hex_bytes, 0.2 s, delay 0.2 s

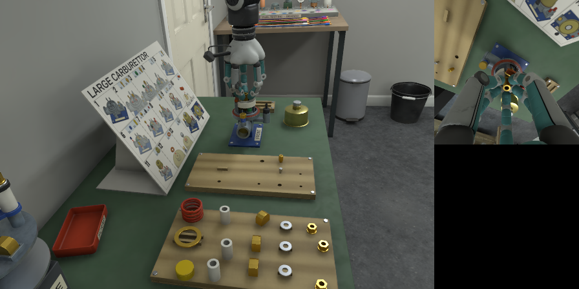R 54 353 861, 0 100 0, 56 0 83, 21, tips 0 -19 146, 18 -6 147, 11 15 146, -11 15 146, -18 -6 147. Base. Camera 492, -4 51 86, 100 7 0

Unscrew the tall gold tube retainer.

8037F77FF8037FFCF6DCD800800800800800800800800800800800800800800800800800800
